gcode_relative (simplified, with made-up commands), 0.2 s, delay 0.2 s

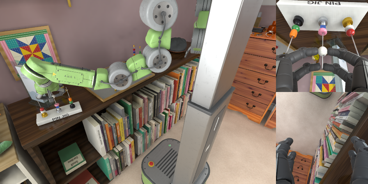R 252 -524 86, 0 -1 -100, 91 41 0, 126, tips 18 -74 147, 18 74 147, -18 74 147, -18 -74 147. L 471 546 126, 59 -16 -79, 26 97 -1, 15, tips 18 16 131, 18 -15 131, -18 -10 129, -18 9 129. Base. Camera -303 665 549, 61 -57 -55, -69 -72 -3

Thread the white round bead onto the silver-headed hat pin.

T2 G91 G1 X-0.2 Y-0.2 Z-7.9 A0.0 B0.0 C0.0 S11.7
T2 M100 (thumb) 0.0 1.5 0.7
T2 M100 (index) 0.0 -3.6 0.9
